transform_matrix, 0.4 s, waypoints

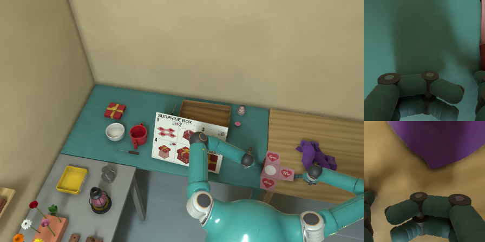R 488 -335 23, 31 -16 -94, -18 -98 10, 37, tips 0 -75 145, 12 -22 98, -12 -22 98. L 543 13 13, 48 -13 -87, -17 -98 5, 37, tips 0 75 145, 12 22 98, -12 22 98. Base. Camera -477 182 1647, 60 14 -79, 21 -98 -1
right matrix: 0.931 -0.183 0.315 0.488 -0.139 -0.978 -0.159 -0.335 0.337 0.104 -0.936 0.023; gripper: 0.037; thumb: 0.000 -0.075 0.145; index: 0.012 -0.022 0.098; middle: -0.012 -0.022 0.098
left matrix: 0.863 -0.170 0.476 0.543 -0.122 -0.984 -0.130 0.013 0.491 0.054 -0.870 0.013; gripper: 0.037; thumb: 0.000 0.075 0.145; index: 0.012 0.022 0.098; middle: -0.012 0.022 0.098
base: 0.000 0.000 0.000

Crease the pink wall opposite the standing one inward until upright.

right matrix: 0.932 -0.188 0.310 0.488 -0.139 -0.975 -0.174 -0.331 0.335 0.119 -0.935 0.033; gripper: 0.036; thumb: 0.000 -0.075 0.146
left matrix: 0.863 -0.170 0.476 0.542 -0.122 -0.984 -0.130 0.012 0.491 0.055 -0.870 0.013; thumb: 0.000 0.076 0.145; index: 0.012 0.022 0.097; middle: -0.012 0.022 0.097
